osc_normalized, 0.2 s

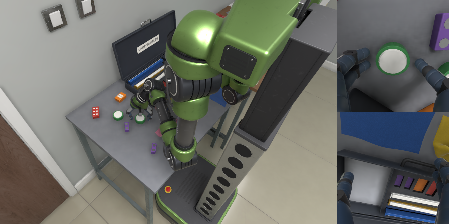R 362 -369 951, 0 0 -100, -34 94 0, 126, tips 0 -75 146, 12 74 147, -12 74 147. L 402 105 825, 0 0 -100, 75 66 0, 73, tips 0 45 145, 12 -45 146, -12 -44 146. Base. Camera -123 614 1761, 36 -52 -77, -78 -62 5

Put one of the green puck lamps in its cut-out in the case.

[0.000, 0.000, 0.000, 0.000, 0.000, 0.000, -1.00, 0.000, 0.000, 0.000, 0.000, 0.000, 0.000, 0.000, 0.000, 0.000, -0.002, -0.005, -0.011, 0.000, 0.000, 0.000, -0.14, 0.000, 0.000, 0.000, 0.000, 0.000, 0.000, 0.000, 0.000, 0.000, 0.000, 0.000, 0.000]
